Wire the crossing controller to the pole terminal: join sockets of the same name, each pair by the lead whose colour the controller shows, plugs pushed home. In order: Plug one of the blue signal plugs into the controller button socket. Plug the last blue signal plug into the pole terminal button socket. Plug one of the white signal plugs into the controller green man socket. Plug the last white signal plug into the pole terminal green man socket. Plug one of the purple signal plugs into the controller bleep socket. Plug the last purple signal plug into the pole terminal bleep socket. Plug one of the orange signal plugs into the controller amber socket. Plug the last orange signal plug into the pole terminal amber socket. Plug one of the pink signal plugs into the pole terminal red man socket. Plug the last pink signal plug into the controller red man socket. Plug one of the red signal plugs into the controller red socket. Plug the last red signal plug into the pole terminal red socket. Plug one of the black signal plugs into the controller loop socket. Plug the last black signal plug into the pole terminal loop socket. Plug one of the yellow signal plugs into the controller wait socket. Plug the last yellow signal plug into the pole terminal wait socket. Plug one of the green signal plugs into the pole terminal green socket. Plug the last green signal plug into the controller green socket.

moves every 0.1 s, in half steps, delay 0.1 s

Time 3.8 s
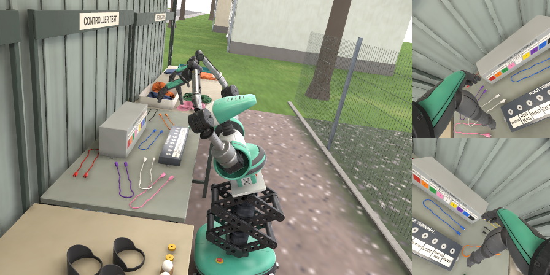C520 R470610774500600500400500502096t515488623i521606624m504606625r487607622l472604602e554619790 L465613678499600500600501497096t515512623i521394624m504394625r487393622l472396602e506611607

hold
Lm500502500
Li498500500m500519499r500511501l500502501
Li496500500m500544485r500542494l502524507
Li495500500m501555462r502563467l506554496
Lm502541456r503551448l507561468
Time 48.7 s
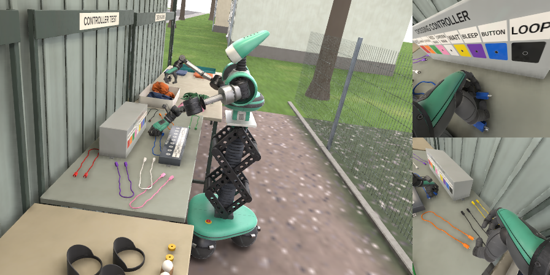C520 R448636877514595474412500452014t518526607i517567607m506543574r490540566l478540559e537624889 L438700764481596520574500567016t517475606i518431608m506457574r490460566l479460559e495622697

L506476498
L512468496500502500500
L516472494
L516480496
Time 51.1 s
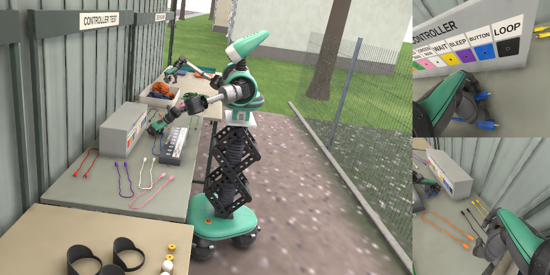C520 R448636877514595474412500452014t518526607i517567607m506543574r490540566l478540559e537623889 L438699764489596526593500538016t517474606i518431608m506457574r490460566l479461559e496618689

L500512500
L500510500
L500500500i499500500
hold
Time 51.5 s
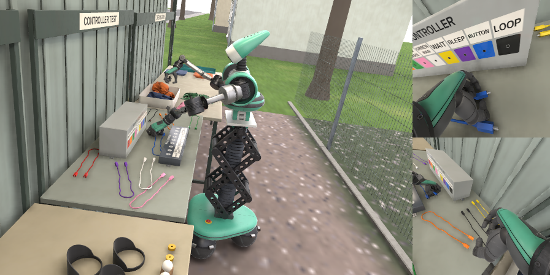C520 R449635877514595474412499452014t518526607i517567607m506543574r490540566l478540559e537623889 L438700764489596526593501538015t517474606i518431608m506457574r490460566l479461559e497619689

L500498500
hold
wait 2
L500500500t500497500i500503500
Lt501495500i501505500
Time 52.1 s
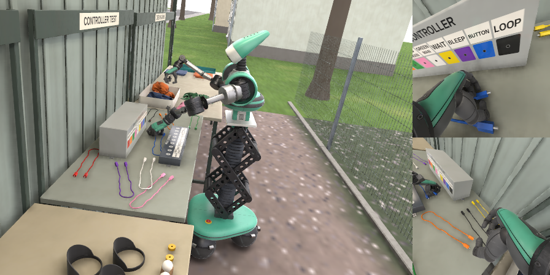C520 R448636877514595474412500452014t518526607i517567607m506543574r490540566l478540559e537623889 L438700764489596526593500538015t517474606i517431608m506457574r490460566l479461559e497619689

Li501505500
Li500505500
Li500505500
Lt500499500i501505500
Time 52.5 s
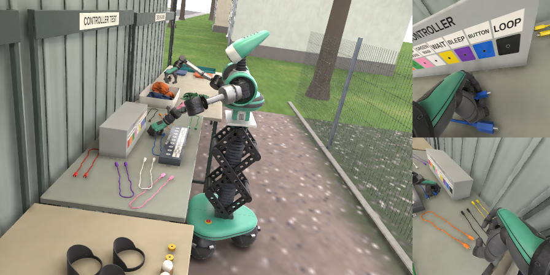C520 R448636877514595474412500452014t518526607i517567607m506543574r490540566l478540559e537623889 L438700764489596526593500538008t518470606i518437608m506457574r490460566l479461559e497619689

Lt500498500i501505500
Lt500501500i500501499
Lt501490495i502510494m500500498r500500498l500500499
Lt502480489i504518488m500500497r500500497l500500497
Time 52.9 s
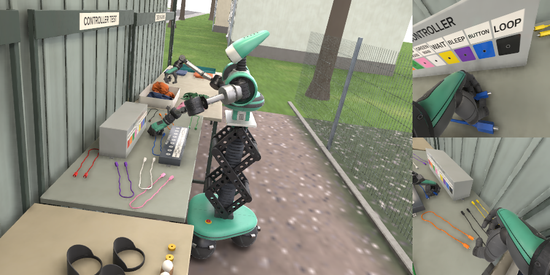C520 R448636877514595474412500452014t518526607i517567607m506543574r490540566l478540559e537623889 L438700764489596526593500538005t518469606i519441607m506457574r490460566l479461559e497619689

Lt503475485i505521485m500500497l501500497
Lt503477486i504519487m500500497r500500497
Lt503476486i505522486m500500497r500500497l501499498
Lm500500497l500500498
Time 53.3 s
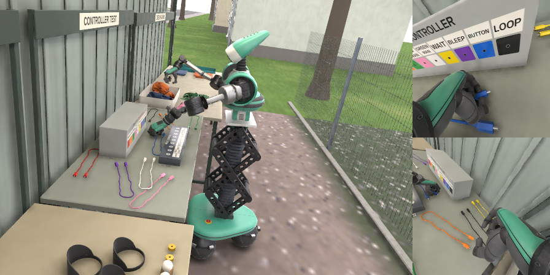C520 R448636877514595474412500452014t518526607i517567607m506543574r490540566l478540559e537623889 L438700764489596526593500538001t518466605i519442606m506456570r490460562l479461556e497619689

Lm500500497r500500497l500500498
Lt503477485i505522485m500500497l500500498
Lt502477484m500500497r500499497l500499498
hold
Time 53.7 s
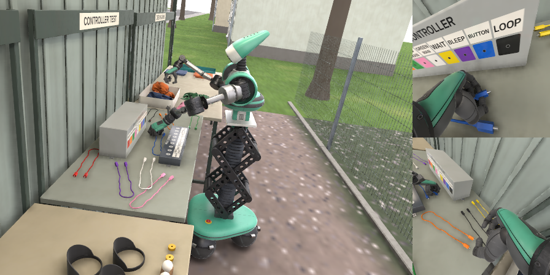C520 R448636877514595474412500452014t518526607i517567607m506543574r490540566l478540559e537623889 L438700764489596526593500538001t518466606i519443607m506456566r490460560l479460554e497619689

Lm500499497r500499498l500499498
hold
Lt503477484r500499498l500499499
L500498500
L500486500
